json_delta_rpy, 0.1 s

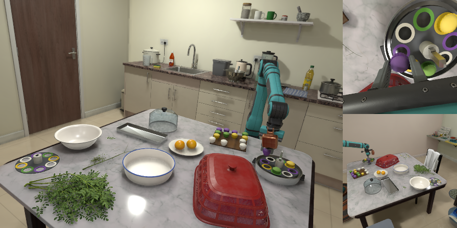R 527 373 111, 0 0 -100, -33 94 0, 39. Base. Camera 1602 875 654, -59 -73 -34, -79 60 9

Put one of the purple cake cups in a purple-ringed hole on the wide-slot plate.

{"arm": {"position": {"x": -0.2, "y": -0.2, "z": -0.3}, "grip": 0.33}}
